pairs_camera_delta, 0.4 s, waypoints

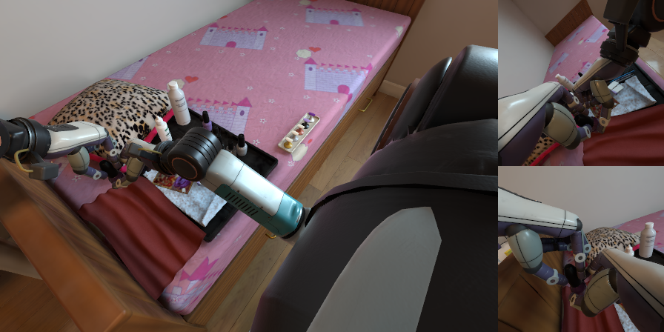R -283 22 507, -72 63 27, -41 -72 56, 7, tips 16 27 122, 15 65 123, 7 33 70, -8 29 65, -17 31 57. L -286 2 478, 0 59 80, -35 75 -56, 15, tips 15 -31 122, 24 -60 122, 6 -62 122, -8 -29 64, -17 -31 57. Camera 614, 0 -59 -81

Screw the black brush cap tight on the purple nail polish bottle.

R: position x=+0 y=+0 z=+0 rotation rx=+0.7 ry=-0.1 rz=-0.1 grip=+2 thumb thumb_x=-1 thumb_y=-2 thumb_z=+0 index index_x=+0 index_y=+1 index_z=+0 middle middle_x=+0 middle_y=+0 middle_z=+1 ring ring_x=+0 ring_y=+0 ring_z=+0 little little_x=+1 little_y=-1 little_z=+2 | L: position x=-1 y=-1 z=+1 rotation rx=+0.1 ry=+0.0 rz=+0.2 grip=-15 thumb thumb_x=+0 thumb_y=-19 thumb_z=-7 index index_x=-2 index_y=+8 index_z=-2 middle middle_x=-1 middle_y=+10 middle_z=-4 ring ring_x=+0 ring_y=+0 ring_z=-2 little little_x=+1 little_y=+0 little_z=+2
